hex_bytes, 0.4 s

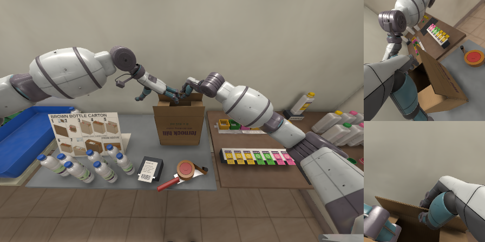R 8 422 636, -49 85 20, 2 -22 97, 0, tips 23 44 152, 33 62 155, 9 63 153. L -129 392 524, -10 97 23, -100 -9 -4, 119, tips 21 44 130, 30 -159 131, 5 -160 132. Base. Head 0 46. Camera 1531, 0 72 70, 100 0 0

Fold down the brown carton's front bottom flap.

800800800800800800FFF800800800800800800800800800AF49137877998297F7000800800800800800800800800800800800800800800
